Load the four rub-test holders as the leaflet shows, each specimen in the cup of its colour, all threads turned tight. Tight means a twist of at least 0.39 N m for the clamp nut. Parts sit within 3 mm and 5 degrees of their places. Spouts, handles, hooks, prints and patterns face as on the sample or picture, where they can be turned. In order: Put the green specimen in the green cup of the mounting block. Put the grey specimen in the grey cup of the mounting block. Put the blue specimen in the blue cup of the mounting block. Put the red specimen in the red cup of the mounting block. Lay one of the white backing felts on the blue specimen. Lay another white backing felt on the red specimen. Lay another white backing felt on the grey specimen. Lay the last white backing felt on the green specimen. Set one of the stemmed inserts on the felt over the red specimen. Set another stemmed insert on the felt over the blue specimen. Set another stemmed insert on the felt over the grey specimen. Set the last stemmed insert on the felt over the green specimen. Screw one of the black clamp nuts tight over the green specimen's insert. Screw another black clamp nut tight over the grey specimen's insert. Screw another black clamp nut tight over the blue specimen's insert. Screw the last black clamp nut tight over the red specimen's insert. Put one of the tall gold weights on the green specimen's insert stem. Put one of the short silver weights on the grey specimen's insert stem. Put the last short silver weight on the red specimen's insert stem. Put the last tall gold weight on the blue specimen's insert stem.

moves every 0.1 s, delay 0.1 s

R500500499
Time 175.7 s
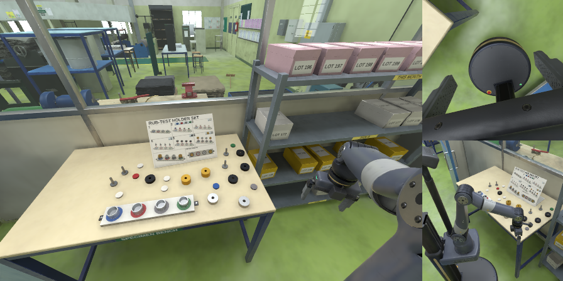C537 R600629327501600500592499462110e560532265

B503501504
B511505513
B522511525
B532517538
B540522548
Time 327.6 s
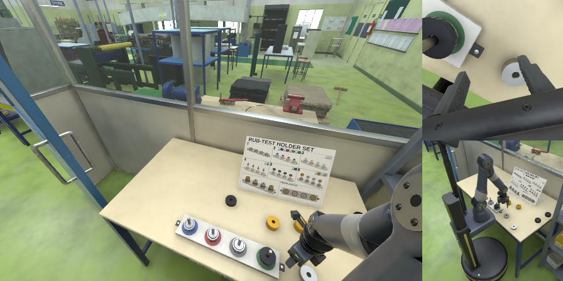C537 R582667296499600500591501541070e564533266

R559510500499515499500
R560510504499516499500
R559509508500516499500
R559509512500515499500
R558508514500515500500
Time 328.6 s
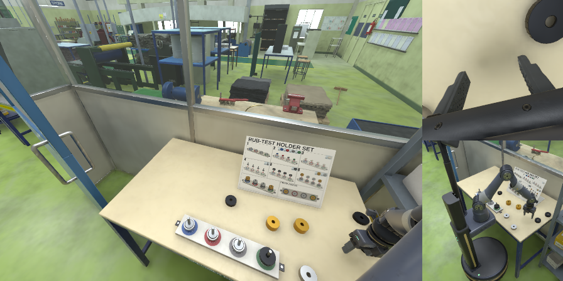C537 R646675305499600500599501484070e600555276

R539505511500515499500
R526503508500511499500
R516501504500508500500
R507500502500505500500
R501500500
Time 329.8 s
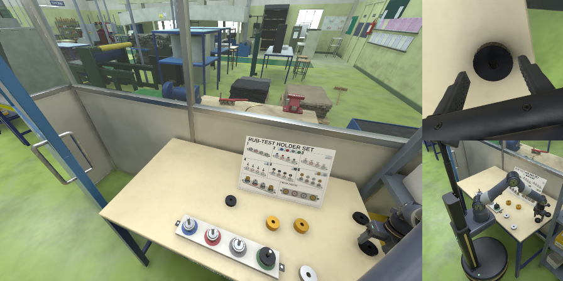C537 R662678309500600500592500462070e607563278

hold
R500504500
R501509501
R501514500
R500514500
R499510499
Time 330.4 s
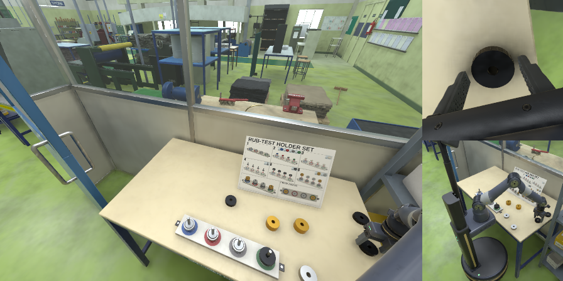C537 R662683309499600500592500462070e609567279

R499505500
hold
hold
R500499499500500499477
hold
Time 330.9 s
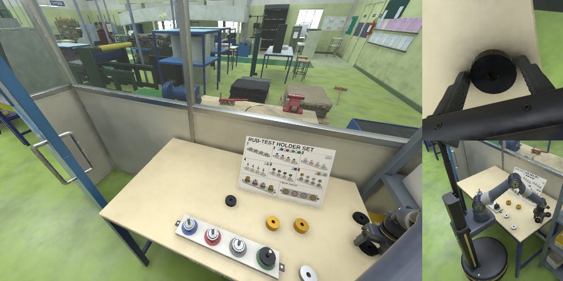C537 R662685309500600500592500462067e610567280

hold
hold
hold
hold
R490494499501491500500
R479489499501481500500
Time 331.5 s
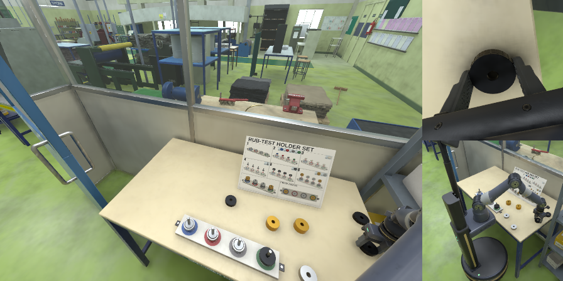C537 R661684309500600500594500466057e609566279

R465485499500470500500
R453485500500462500500
R444485499500458500500
R440485499500459501500
R437484499500458501500
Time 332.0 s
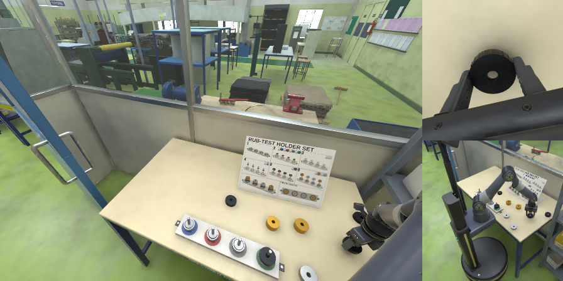C537 R635676310500600500594500534057e594551279

R436484499500458500500
R438485499500459500500
R438485499500458501500
R438485499500458501500
R439485499500459501500
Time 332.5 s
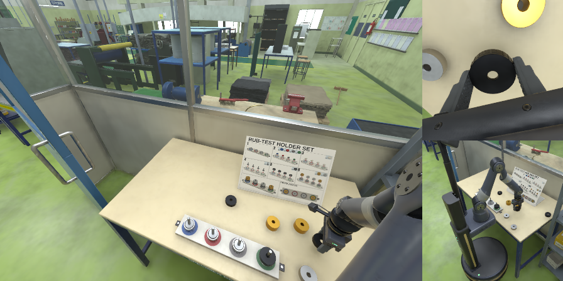C537 R601668310501600500541500591057e572538275

R437485499500458501500
R439485499500459501500
R438485499500459501500
R437485499500458501500
R438485500500458501500
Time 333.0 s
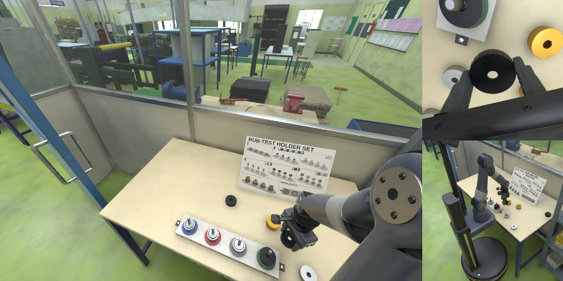C537 R567660310501600500463500593057e553531266

R437485500500458501500
R437486500500458501500
R439488500500458502500
R448495500500458502500
R459503501500460501500
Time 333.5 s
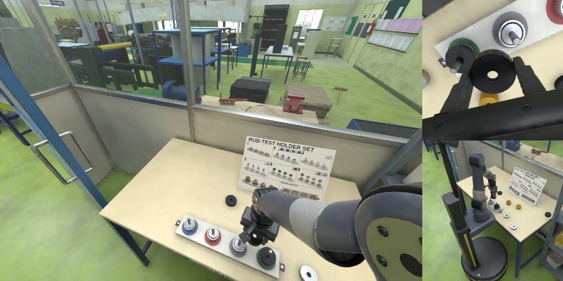C537 R534654311501600500408500538057e543529259

R475509501500467501500
R490512501500476501500
R499508501500488501500
hold
R501500500500500500500
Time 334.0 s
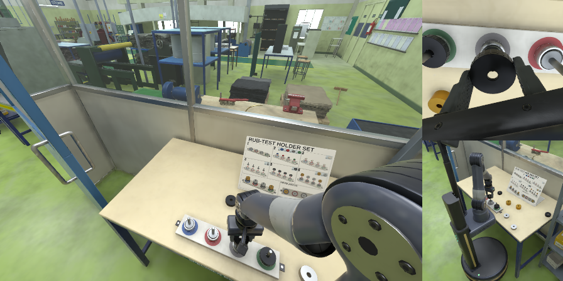C537 R528659311500600500400500501057e540531264

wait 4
R502500500
hold
hold
hold
R500502501
